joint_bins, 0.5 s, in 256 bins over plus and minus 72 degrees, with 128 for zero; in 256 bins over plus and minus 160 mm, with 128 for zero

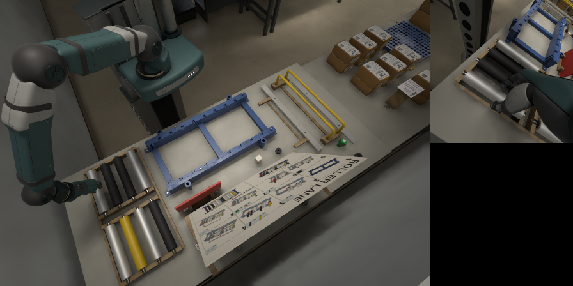R joints 69 56 84 54 -144, 217 -491 81, -24 -37 -90, 16 90 -42, 18, tips 20 35 125, 21 96 126, 5 40 64. Torso joints 742. Base. Camera 706 -214 902, -35 27 -90, 65 76 -3

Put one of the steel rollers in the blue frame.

128 138 123 123 128 46 128 128 128 128 128 128 128 128 128 128 128 128 128
